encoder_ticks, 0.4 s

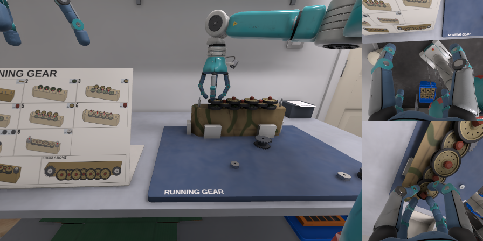R joints 46 80 -36 89 -92 96 76, 451 -502 970, -1 1 -100, -52 85 1, 22, tips 0 -16 124, 23 0 123, 0 19 123, -23 0 123. L joints 110 19 -71 75 -73 97 -10, 416 -52 1112, 0 0 -100, 0 -100 0, 126, tips 0 73 123, 73 0 123, 0 -73 123, -73 0 123. Torso joints 445. Base. Head -43 21. Camera 145 -63 1077, 68 -64 -36, -68 -73 0
2573,2957,1634,3060,999,3139,2918,22,0,-16,124,23,0,123,0,19,123,-23,0,123,3295,2265,1246,2899,1216,3146,1936,126,0,73,123,73,0,123,0,-73,123,-73,0,123,445,0,0,2048,1560,2286

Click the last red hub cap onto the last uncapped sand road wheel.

2573,2957,1634,3061,999,3139,2918,3,0,-11,125,23,0,123,0,16,123,-24,0,123,3295,2266,1246,2899,1216,3146,1936,126,0,73,123,73,0,123,0,-73,123,-73,0,123,445,0,0,2048,1560,2286
